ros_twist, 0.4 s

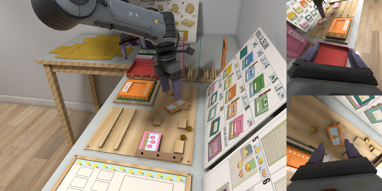R 314 -295 63, 11 -9 -99, 3 -100 9, 66. L 324 57 107, -14 -82 -55, -82 41 -40, 94. Base. Camera -50 -876 463, 34 79 -52, 90 -43 -5

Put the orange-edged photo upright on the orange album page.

right_twist: {linear: {x: 0.004, y: -0.024, z: -0.024}, angular: {x: 0.00, y: 0.03, z: 0.07}}
right_gripper: {position: 0.066}
left_twist: {linear: {x: 0.000, y: 0.000, z: 0.000}, angular: {x: 0.00, y: 0.00, z: 0.00}}
left_gripper: {position: 0.094}
cmd_vel: {linear: {x: 0.000, y: 0.000}, angular: {z: 0.000}}
